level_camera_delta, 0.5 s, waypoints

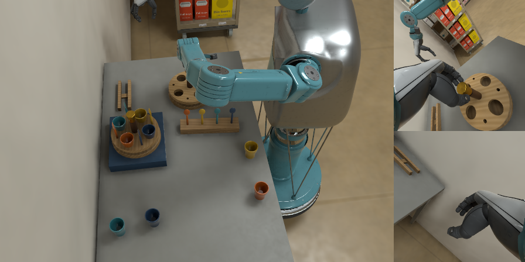R -237 1032 1350, 1 100 0, -98 1 -20, 44, tips 15 17 125, 21 76 126, 5 76 125. L -50 1031 1037, -1 100 0, 20 0 -98, 36, tips 15 -22 124, 21 -72 125, 4 -73 125. Base. Camera 1170, -1 81 59, 100 2 0

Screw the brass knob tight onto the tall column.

R500500500500500500501t500500500i500500500m500500501 L501499500500424500501t500500500i500499500m500500500 B500500500
